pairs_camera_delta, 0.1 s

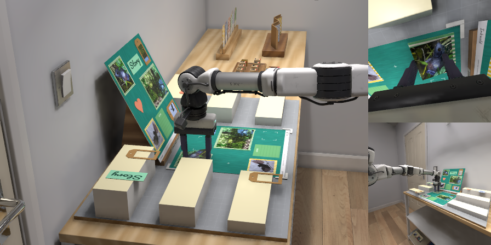R 36 91 1543, 5 92 39, -97 -4 23, 56. Base. Camera 746, -3 -91 -41

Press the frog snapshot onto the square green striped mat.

position x=+3 y=+4 z=+0 rotation rx=-0.4 ry=+0.4 rz=-0.9 grip=+4 | base forward=+0 left=+0 turn_left=+0.0
